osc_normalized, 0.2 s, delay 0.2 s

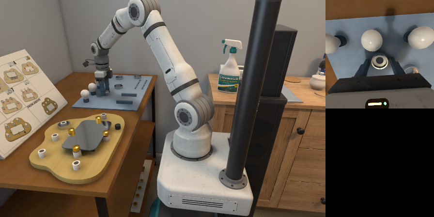R 526 -327 806, 0 1 -100, 5 -100 -1, 60. Base. Camera 81 702 1261, 12 -88 -46, -99 -13 0

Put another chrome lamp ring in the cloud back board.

[0.002, 0.001, -0.002, -0.003, 0.001, 0.000, 0.63, 0.000, 0.000, 0.000]
